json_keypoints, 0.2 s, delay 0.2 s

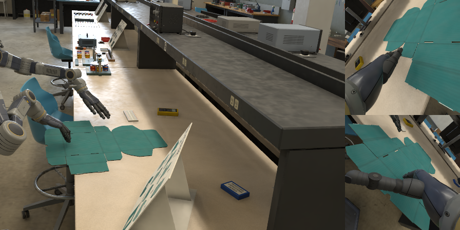R 348 -112 911, 0 0 -100, 97 25 0, 96, tips 119 -6 44, 21 106 124, 4 106 125, -13 107 122, -28 104 102. L 542 175 907, -4 -2 -100, -76 65 2, 28, tips 55 -104 74, 26 -140 101, 4 -154 102, -18 -144 98, -39 -120 89. Base. Camera 279 -1758 1623, 33 88 -33, 94 -33 7
{"right": {"points": [347.5, -111.8, 1031.3, 291.8, -127.1, 911.2, 404.0, -97.7, 911.5], "thumb": [118.7, -6.0, 44.3], "index": [21.1, 105.9, 124.1], "middle": [4.3, 106.0, 125.5], "ring": [-12.5, 106.7, 121.6], "little": [-28.1, 104.0, 102.2]}, "left": {"points": [546.6, 177.3, 1026.9, 524.1, 190.7, 907.4, 560.3, 159.4, 906.6], "thumb": [55.3, -104.0, 74.5], "index": [26.4, -140.3, 101.0], "middle": [4.5, -153.5, 101.9], "ring": [-17.6, -144.4, 97.6], "little": [-39.4, -120.3, 88.5]}, "base": [0.0, 0.0, 0.000]}

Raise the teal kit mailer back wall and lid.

{"right": {"points": [346.0, -108.0, 1030.8, 293.8, -122.1, 910.9, 398.3, -94.8, 910.8], "thumb": [122.2, 0.8, 31.6], "index": [21.1, 105.6, 124.3], "middle": [4.3, 106.2, 125.5], "ring": [-12.6, 106.7, 121.6], "little": [-28.2, 104.3, 102.2]}, "left": {"points": [561.4, 214.4, 1010.4, 548.9, 228.4, 889.4, 574.1, 187.5, 891.7], "thumb": [56.2, -103.3, 74.8], "index": [27.0, -142.7, 97.7], "middle": [4.4, -152.9, 102.6], "ring": [-17.8, -144.3, 97.6], "little": [-40.0, -122.7, 85.2]}, "base": [-0.2, 0.0, 0.000]}
